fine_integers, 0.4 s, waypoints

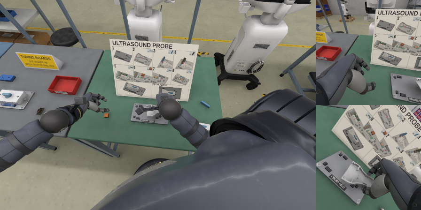R 366 -183 80, 0 1 -100, 93 -37 0, 18, tips 15 24 124, 15 69 125, 7 45 63, -10 42 56, -22 41 51. L 485 44 126, -7 -58 -82, -99 11 0, 24, tips 15 -20 125, 15 -74 125, 6 -43 74, -10 -40 66, -22 -39 60. Base. Head -28 61. Camera 107 -29 666, 42 -23 -88, -47 -88 0
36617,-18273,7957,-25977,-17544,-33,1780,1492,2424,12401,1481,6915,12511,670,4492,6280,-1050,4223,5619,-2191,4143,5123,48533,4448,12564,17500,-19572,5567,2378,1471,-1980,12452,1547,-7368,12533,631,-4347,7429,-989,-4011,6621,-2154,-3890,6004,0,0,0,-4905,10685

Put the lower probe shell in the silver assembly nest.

39802,-13579,5119,-27599,-14897,-25,277,1613,3701,12122,1640,5751,12242,671,4495,6272,-1024,4214,5627,-2150,4140,5120,48541,4338,12539,17495,-19573,5557,2382,1482,-1956,12453,1528,-7455,12472,606,-4350,7499,-996,-3998,6680,-2098,-3897,6044,-24,-1,-5,-4901,10684
